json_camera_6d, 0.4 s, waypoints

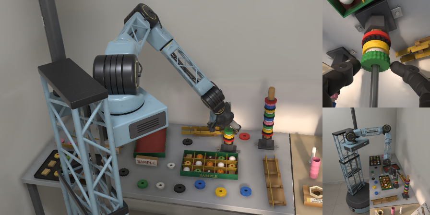R 337 106 1943, 39 54 75, -74 -30 60, 49, tips 0 -38 176, 30 95 176, 0 34 177, -30 96 176. Base. Camera 2009, -6 -86 -51
{"arm": {"position": [0.337, 0.106, 1.943], "rotation": [-0.549, 0.788, -0.279, -0.741, -0.305, 0.598], "gripper": 0.049, "thumb": [0.000, -0.038, 0.176], "index": [0.030, 0.095, 0.176], "middle": [0.000, 0.034, 0.177], "ring": [-0.030, 0.096, 0.176]}, "base": [0.000, 0.000, 0.000]}

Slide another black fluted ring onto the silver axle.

{"arm": {"position": [0.331, 0.099, 1.934], "rotation": [-0.549, 0.788, -0.279, -0.741, -0.305, 0.598], "gripper": 0.060, "thumb": [0.000, -0.043, 0.176], "index": [0.030, 0.122, 0.159], "middle": [0.000, 0.040, 0.177], "ring": [-0.030, 0.123, 0.159]}, "base": [0.000, 0.000, 0.000]}
